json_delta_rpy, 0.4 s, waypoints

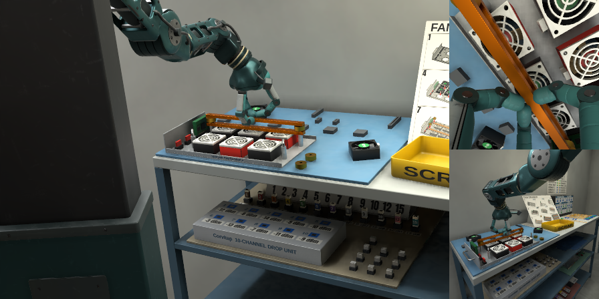R 576 -248 943, 8 -6 -99, -1 100 -6, 9, tips 0 -9 131, 19 11 135, -7 4 133. Base. Camera -955 -338 1444, 93 11 -35, 8 -99 -11

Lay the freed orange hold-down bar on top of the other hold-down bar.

{"arm": {"position": {"x": -0.3, "y": 0.1, "z": 0.1}, "grip": 0.27, "thumb": {"thumb_x": 0.0, "thumb_y": -30.0, "thumb_z": 19.1}, "index": {"index_x": 13.0, "index_y": 7.0, "index_z": 14.1}, "middle": {"middle_x": -26.0, "middle_y": 15.0, "middle_z": 18.1}}}
